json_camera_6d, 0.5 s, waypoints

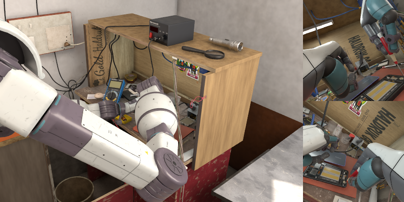R 59 94 1373, -1 86 52, 71 -35 61, 0, tips 22 44 152, 24 70 155, 9 56 79. L 24 67 1493, 71 49 50, -59 81 5, 0, tips 24 -45 133, 27 -72 136, 9 -54 92. Base. Camera 1592, 3 -88 -47
{"right": {"position": [0.059, 0.094, 1.373], "rotation": [-0.703, -0.375, 0.604, 0.711, -0.355, 0.607], "gripper": 0.000, "thumb": [0.022, 0.044, 0.152], "index": [0.024, 0.070, 0.155], "middle": [0.009, 0.056, 0.079]}, "left": {"position": [0.024, 0.067, 1.493], "rotation": [0.380, 0.330, -0.864, -0.590, 0.806, 0.048], "gripper": 0.000, "thumb": [0.024, -0.045, 0.133], "index": [0.027, -0.072, 0.136], "middle": [0.009, -0.054, 0.092]}, "base": [0.000, 0.000, 0.000]}

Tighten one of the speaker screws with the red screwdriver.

{"right": {"position": [0.061, 0.094, 1.374], "rotation": [-0.957, -0.203, 0.206, 0.281, -0.490, 0.825], "gripper": 0.000, "thumb": [0.024, 0.057, 0.148], "index": [0.026, 0.056, 0.150], "middle": [0.009, 0.056, 0.079]}, "left": {"position": [0.024, 0.068, 1.494], "rotation": [0.381, 0.331, -0.863, -0.590, 0.806, 0.048], "gripper": 0.000, "thumb": [0.024, -0.045, 0.133], "index": [0.027, -0.072, 0.136], "middle": [0.009, -0.054, 0.093]}, "base": [0.000, 0.000, 0.000]}
